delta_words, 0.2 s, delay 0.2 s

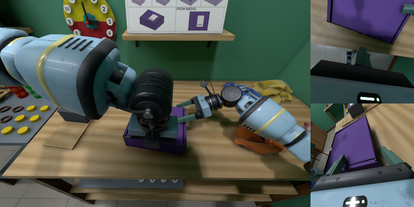R 108 393 361, -89 45 1, 14 24 96, 106. L -3 337 183, 0 99 10, 100 0 -7, 0. Base. Head 0 43. Camera 1250, 0 68 73, 100 0 0

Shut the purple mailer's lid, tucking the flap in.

R down 7 near 1 tipaway 3 tipright 1 close 1 L right 0 open 4 B500500500 E499500
